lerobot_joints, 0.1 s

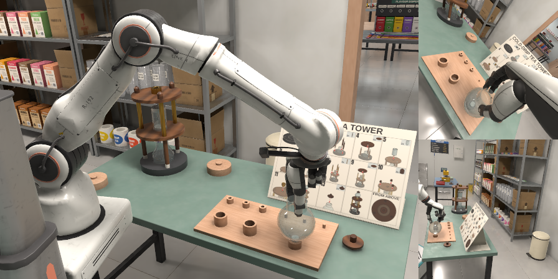R joints 82 36 90 23 73 -134, 269 -554 159, 0 -1 -100, 99 13 0, 46, tips 21 29 176, 34 96 178, 9 97 178, -14 57 87, -30 57 78. Torso joints 474. Camera -640 -561 731, 89 24 -39, 23 -97 -5
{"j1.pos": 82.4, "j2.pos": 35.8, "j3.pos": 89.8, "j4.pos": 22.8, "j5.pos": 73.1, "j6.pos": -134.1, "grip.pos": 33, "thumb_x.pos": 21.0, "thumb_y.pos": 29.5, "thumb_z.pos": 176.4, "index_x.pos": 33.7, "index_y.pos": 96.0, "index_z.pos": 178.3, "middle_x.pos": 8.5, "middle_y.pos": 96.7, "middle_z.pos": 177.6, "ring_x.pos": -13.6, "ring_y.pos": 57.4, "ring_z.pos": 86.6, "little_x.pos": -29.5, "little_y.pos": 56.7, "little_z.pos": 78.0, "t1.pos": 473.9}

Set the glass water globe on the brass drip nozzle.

{"j1.pos": 82.1, "j2.pos": 33.6, "j3.pos": 89.9, "j4.pos": 21.4, "j5.pos": 74.8, "j6.pos": -132.8, "grip.pos": 22, "thumb_x.pos": 23.1, "thumb_y.pos": 54.9, "thumb_z.pos": 170.8, "index_x.pos": 32.4, "index_y.pos": 83.1, "index_z.pos": 175.3, "middle_x.pos": 8.0, "middle_y.pos": 84.1, "middle_z.pos": 173.6, "ring_x.pos": -14.2, "ring_y.pos": 58.4, "ring_z.pos": 82.7, "little_x.pos": -29.5, "little_y.pos": 57.7, "little_z.pos": 75.1, "t1.pos": 474.1}
